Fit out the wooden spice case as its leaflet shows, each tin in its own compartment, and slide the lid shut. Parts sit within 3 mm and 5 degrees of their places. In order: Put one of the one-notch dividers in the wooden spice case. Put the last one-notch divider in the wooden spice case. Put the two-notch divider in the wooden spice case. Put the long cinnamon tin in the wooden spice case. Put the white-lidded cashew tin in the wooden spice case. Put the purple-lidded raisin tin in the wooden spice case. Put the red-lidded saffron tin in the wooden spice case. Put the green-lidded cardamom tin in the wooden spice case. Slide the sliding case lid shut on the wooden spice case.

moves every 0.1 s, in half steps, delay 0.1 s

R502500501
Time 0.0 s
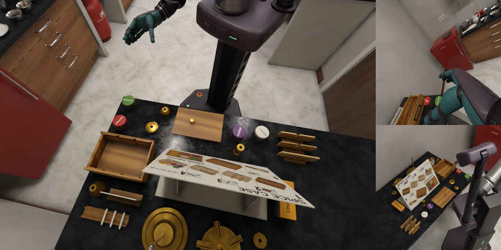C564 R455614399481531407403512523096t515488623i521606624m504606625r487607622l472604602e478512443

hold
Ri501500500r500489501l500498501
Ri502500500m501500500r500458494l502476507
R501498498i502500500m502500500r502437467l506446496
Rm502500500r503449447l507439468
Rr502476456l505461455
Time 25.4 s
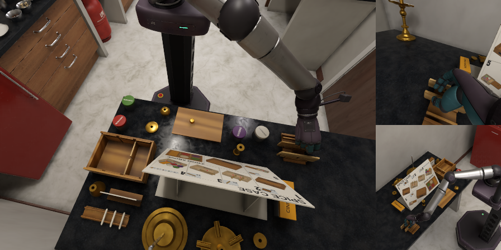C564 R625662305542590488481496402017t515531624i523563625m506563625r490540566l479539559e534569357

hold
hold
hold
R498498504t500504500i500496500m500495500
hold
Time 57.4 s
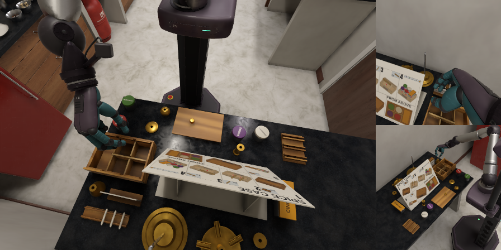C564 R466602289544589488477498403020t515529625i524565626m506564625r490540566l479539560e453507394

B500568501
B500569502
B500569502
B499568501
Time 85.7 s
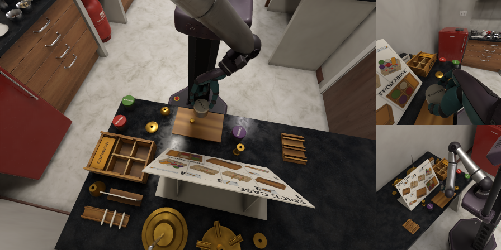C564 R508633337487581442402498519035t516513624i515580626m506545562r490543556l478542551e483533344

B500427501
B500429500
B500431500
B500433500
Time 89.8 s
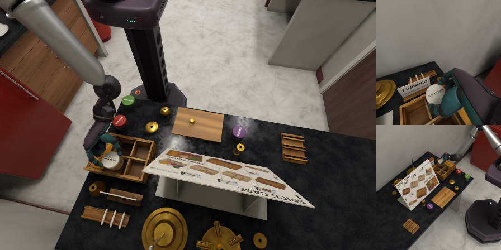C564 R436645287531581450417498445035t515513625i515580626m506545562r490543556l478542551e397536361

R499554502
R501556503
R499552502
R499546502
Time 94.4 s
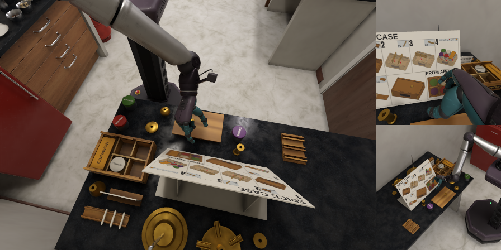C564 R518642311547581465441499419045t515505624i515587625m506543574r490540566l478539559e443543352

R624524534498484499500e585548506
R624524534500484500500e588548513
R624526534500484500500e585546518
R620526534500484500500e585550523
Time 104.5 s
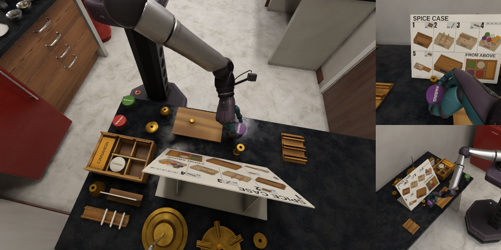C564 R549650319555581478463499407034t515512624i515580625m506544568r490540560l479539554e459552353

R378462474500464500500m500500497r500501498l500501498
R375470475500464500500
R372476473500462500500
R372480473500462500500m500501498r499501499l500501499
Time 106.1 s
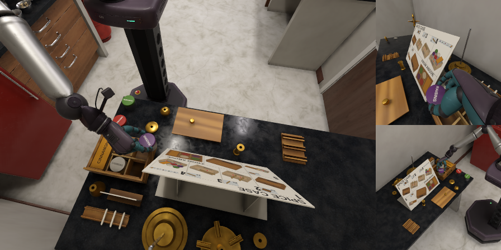C564 R462641301551581528550498414035t515512624i515580625m506545563r490543556l478542551e375555370

R471506496
hold
hold
hold
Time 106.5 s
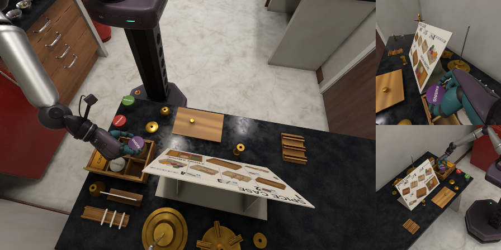C564 R456642300550581531555498417035t515512624i515580625m506545563r490543556l478542551e374558371

hold
hold
R502498501
hold
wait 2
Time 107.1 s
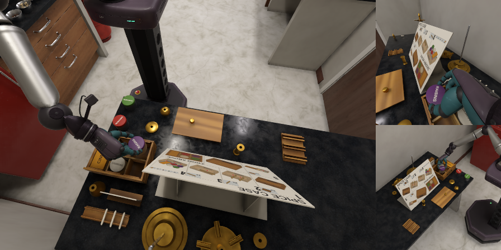C564 R456642299550581531555498417035t515512624i515580625m506545563r490543556l478542551e375557371

R501504503
R503512504
R504528502
R502542501
R501552503
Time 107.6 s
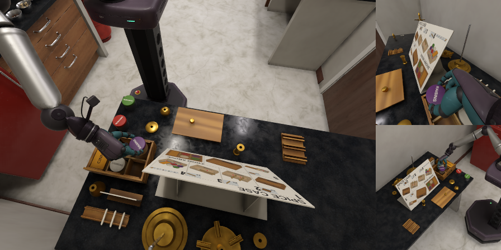C564 R457646300550581531555498417035t515512624i515580625m506545563r490543556l478542551e375561370

R501556503
R499552502
R499546502
R499536502
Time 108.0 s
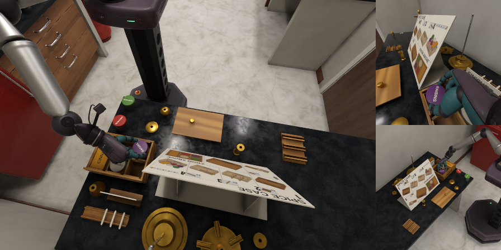C564 R457655300550581531555498417035t515512624i515580625m506545563r490543556l478542551e376568369

R502528505
R504524505
R501512503
hold
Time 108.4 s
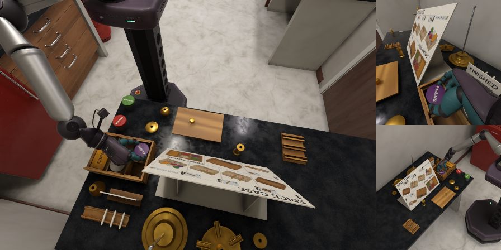C564 R457660299550581531555498417034t516513624i515580625m506545563r490543556l478542551e377571369

R502510505
hold
hold
R503502506500500500500
R503494506
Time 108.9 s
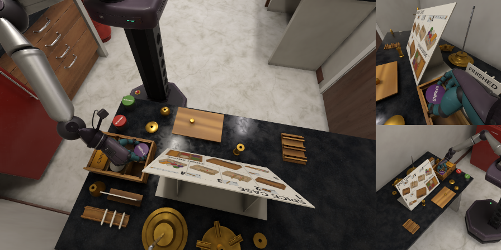C564 R456660299550581531555498417034t517513624i515580625m506545563r490543556l478542551e377572369

R502490505
R502488505
R498490504
hold
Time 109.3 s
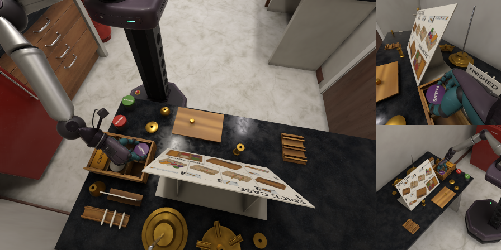C564 R457659300550581531555498417034t514513624i515580625m506545563r490543556l478542551e377570369

R497492501
hold
Rt504511499
hold
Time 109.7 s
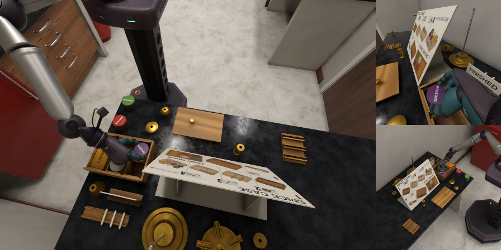C564 R457658300550581531555498417034t513513624i515580625m506545563r490543556l478542551e376570369

R497496501
hold
R499498502
R499498502
R499498502
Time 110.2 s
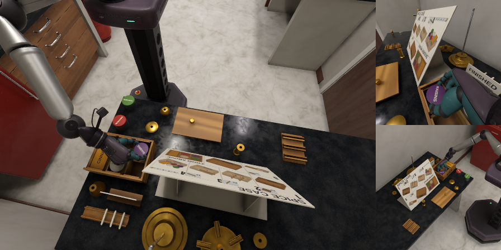C564 R457659300550581531555498417034t514513624i515580625m506545563r490543556l478542551e376571369

R499498502
hold
Rt505512499
hold
hold
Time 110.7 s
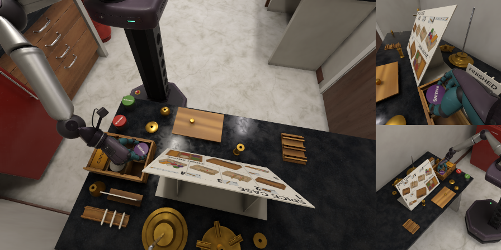C564 R456659300550581531555498417034t514513624i515580625m506545563r490543556l478542551e376571369

R499498502
R498498499
hold
R496496498
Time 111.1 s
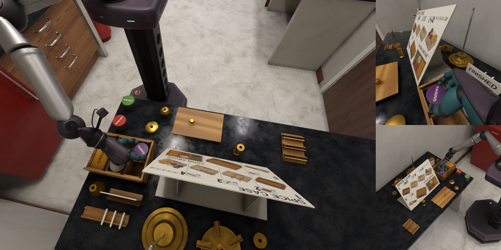C564 R456659299550581531555498417035t516513624i515580625m506545563r490543556l478542551e376571369

R496496500
hold
hold
Rt501512499
hold
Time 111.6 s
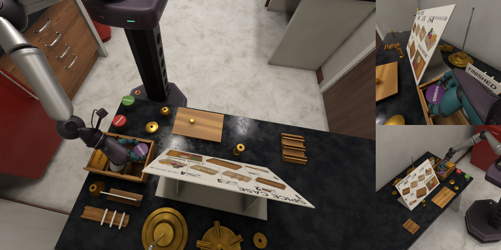C564 R456659299550581531555498417034t517513625i515580625m506545563r490543556l478542551e376571369

hold
R497498501
hold
hold
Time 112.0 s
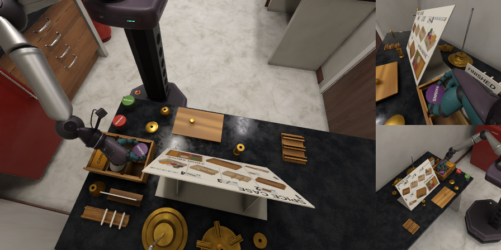C564 R456659299550581531555498417034t517513625i515580625m506545563r490543556l478542551e376571369

R497498501
hold
hold
Rt500512499
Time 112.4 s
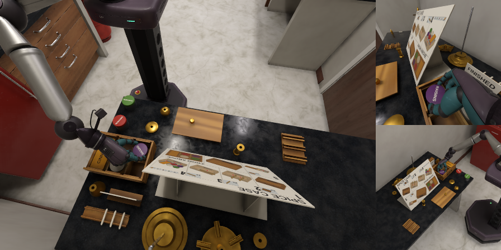C564 R455659299550581531555498417034t517513625i515580625m506545563r490543556l478542551e376571369

hold
hold
R501500503
R501504503
R501508503
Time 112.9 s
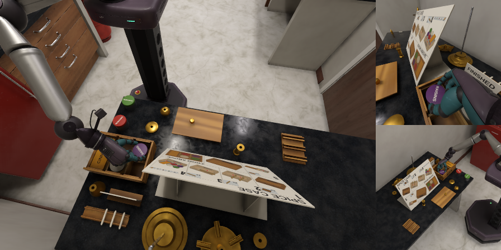C564 R455659299550581531555498417034t516513625i515580625m506545563r490543556l478542551e377571369

R501508503
R501506503
R502506505
hold
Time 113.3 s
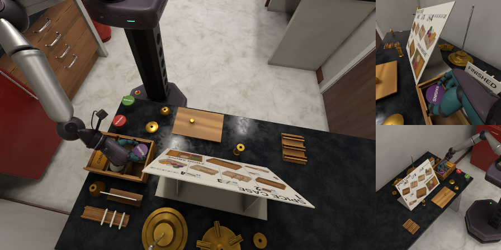C564 R456661299550581531555498417034t516513625i515580625m506545563r490543556l478542551e377572369

R500502504t499512499
R499500502
hold
hold
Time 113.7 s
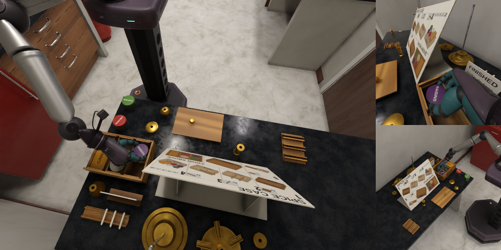C564 R456661299550581531555498417034t515513625i515580625m506545563r490543556l478542551e377573369

hold
Rt501506500i501494500
R501498503t501500500i500499500
Rt500498500i500502500
R501496503
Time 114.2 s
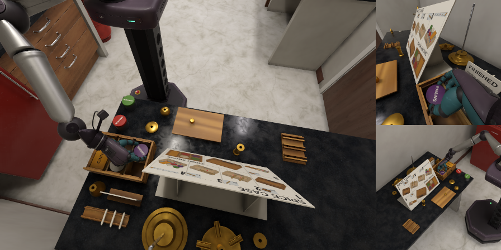C564 R456661299550581531555498417036t515512625i515581626m506545563r490543556l478542551e377573369

R499494502t500499500
R497490501
R493482496
R484472492
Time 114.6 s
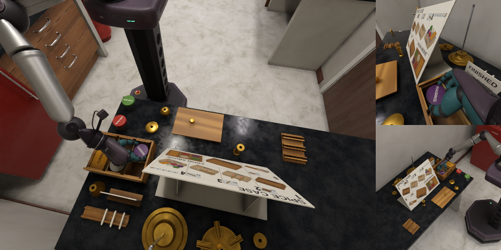C564 R455660299550581531555498417037t514511625i515582626m506545563r490543556l478542551e377572369

R482462491m500499504r500498503l501498502
R487454495m500498507r500499503l500499503
R496458500m500498508r500498506l501498506
R499474502t500501500m500500506l500499504
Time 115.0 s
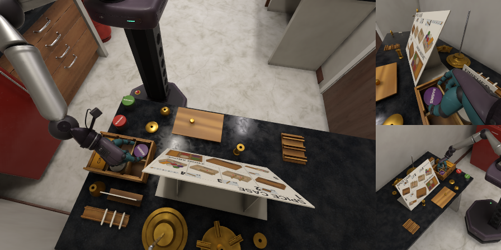C564 R453654298550581531555498417036t515511625i515582626m506543568r490542559l478541553e375566370

Rm500501505
Rr500500502l500500502
Rr500500502
R501498503r500500502
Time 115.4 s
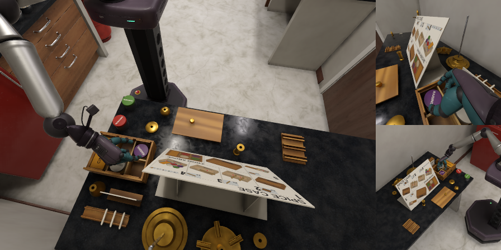C564 R453652298550581531555498417036t515512625i515582626m506544574r490541563l478540558e375566370

R494492511500502500500t500494500i500506500r500500502l500500501
R484480526500504500500
R465472549500510500500l501500501
R445470577500514500500r500499501
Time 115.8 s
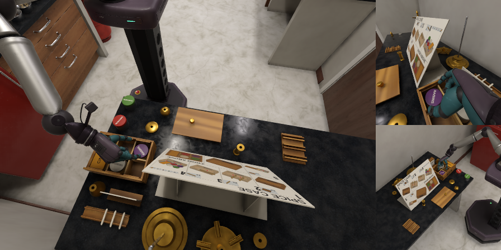C564 R451649301551581530553498415044t515507625i515588626m506544574r490541565l478540559e372562373

R431478599500518500500l501499501
R423488611500520500500
R422498613500522500500
R423510611500522500500
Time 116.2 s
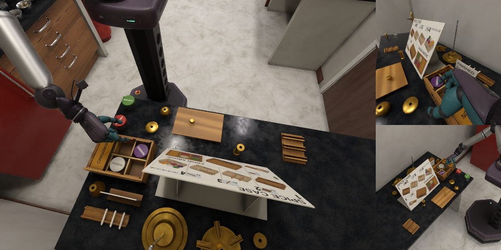C564 R438647319554581523542498409045t515506625i515588626m506544574r490540566l479539560e358555392

R434518599500518500500
R450526578500514500500
R469524549
R485516524
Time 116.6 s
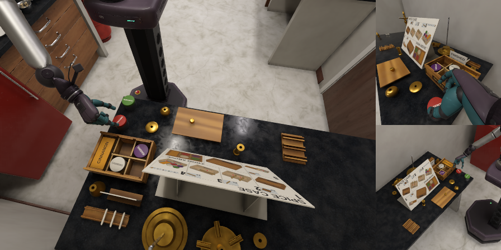C564 R428651334556581517533498406045t515506625i515588626m506544574r490540566l479539560e350557408

R495506509
hold
hold
hold
R502506501
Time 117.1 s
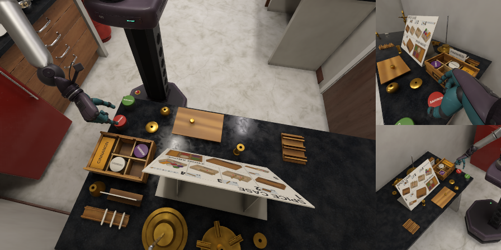C564 R427652335556581518533498406045t515506625i515588626m506544574r490540566l479539560e350557409

R502514501
R500528500
R500538500500502500500
R500546500
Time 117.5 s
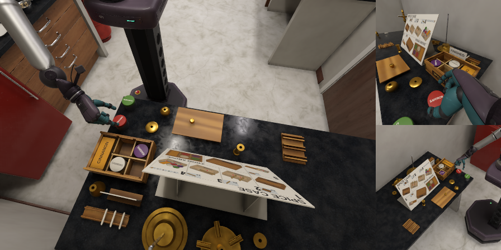C564 R427656334556581518533498406045t515506625i515588626m506544574r490540566l479539560e350561408

R501548503
R501538503
R501526503
R502514501
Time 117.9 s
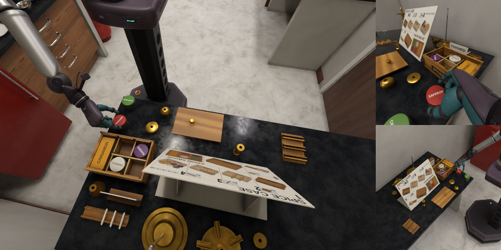C564 R427663335556581517532498405045t515506625i515588626m506544574r490540566l479539560e350567408

hold
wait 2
Rt500504500i500496500
hold
Ri500496500
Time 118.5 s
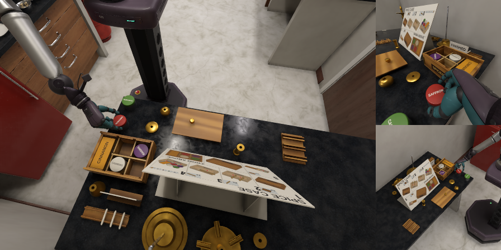C564 R427664334556581517532498405042t515507625i515586626m506544574r490540566l479539560e350568408

Rt500503500i500496500
Rt500503500i500496500
Rt500503500i500495500
Rt500503500i500501500
Rt500502500i500497500
Rt501506499i501493499m500500498r500501498l500501498
Rt501510499i501488499m500500497r500500497l500500497
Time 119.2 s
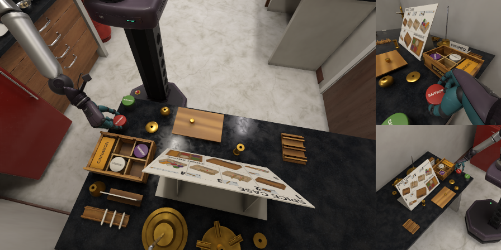C564 R427664335556581517532498405035t515512624i515580625m506544573r490540565l479539559e350568408

R501494503t501510499i501488499m500500497r500500497l501500497
R502476501t501513499i501487499m500500497r500500497l501500497
R502450496500498500500m500500497r500500497
R509422480500494500500m500500497r500500497l500500498
R516402457500490500500m500500497r500500497l500500498
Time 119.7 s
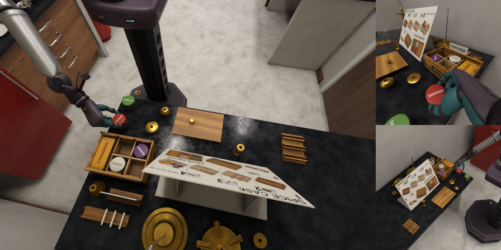C564 R427659334556581518533498405035t515512624i515579625m506544569r490540561l479539555e350562407

R528404429502484501500
R536420406502478501500m500500497r500501497l500501498
R544450387501474498500
R547474382501474498500m500500497l500501498e563524393
